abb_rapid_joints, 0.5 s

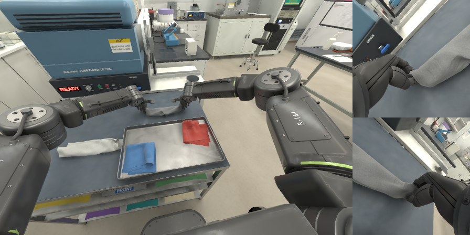R joints 99 28 -122 79 65 -45 72, 659 -158 29, 0 0 -100, 100 -6 0, 0, tips 13 35 103, 18 48 105, 3 48 104, -10 44 102, -23 46 92. L joints 89 19 -106 69 62 -52 62, 674 69 29, 0 0 -100, -100 5 0, 2, tips 13 -35 103, 18 -51 105, 3 -49 104, -10 -45 102, -23 -47 92. Torso joints 615. Base. Camera 134 -16 506, 68 -13 -72, -19 -98 0
T_ROB_R: MoveAbsJ [99.5,28.4,-122.5,79.4,64.7,-45.2,72.5], vmax, fine, tool0;
T_ROB_R: g_MoveTo 0.3;
T_ROB_R: Set_thumb [12.7,35.3,102.6];
T_ROB_R: Set_index [17.8,48.1,104.8];
T_ROB_R: Set_middle [3.3,48.3,103.9];
T_ROB_R: Set_ring [-10.4,43.9,102.3];
T_ROB_R: Set_little [-23.3,45.6,92.1];
T_ROB_L: MoveAbsJ [89.3,18.8,-106.2,68.9,61.6,-51.9,62.4], vmax, fine, tool0;
T_ROB_L: g_MoveTo 2.2;
T_ROB_L: Set_thumb [13.2,-35.1,102.7];
T_ROB_L: Set_index [18.3,-51.0,105.3];
T_ROB_L: Set_middle [3.4,-48.9,104.3];
T_ROB_L: Set_ring [-10.5,-45.5,102.4];
T_ROB_L: Set_little [-23.4,-47.3,91.9];
Set_torso [615.3];
Set_base [0.0,0.0,0.0];

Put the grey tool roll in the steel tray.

T_ROB_R: MoveAbsJ [103.6,29.5,-122.8,82.6,67.0,-47.1,71.9], vmax, fine, tool0;
T_ROB_R: g_MoveTo 0.0;
T_ROB_R: Set_thumb [14.2,40.8,100.7];
T_ROB_R: Set_index [17.2,43.0,102.9];
T_ROB_R: Set_middle [3.4,48.0,104.1];
T_ROB_R: Set_ring [-10.4,44.2,102.3];
T_ROB_R: Set_little [-23.2,46.0,92.1];
T_ROB_L: MoveAbsJ [93.3,20.2,-107.0,72.6,63.8,-53.6,63.1], vmax, fine, tool0;
T_ROB_L: g_MoveTo 0.5;
T_ROB_L: Set_thumb [14.2,-42.0,99.9];
T_ROB_L: Set_index [17.7,-44.6,103.3];
T_ROB_L: Set_middle [3.4,-47.6,103.8];
T_ROB_L: Set_ring [-10.5,-45.9,102.3];
T_ROB_L: Set_little [-23.4,-47.4,91.8];
Set_base [-0.1,0.1,0.0];
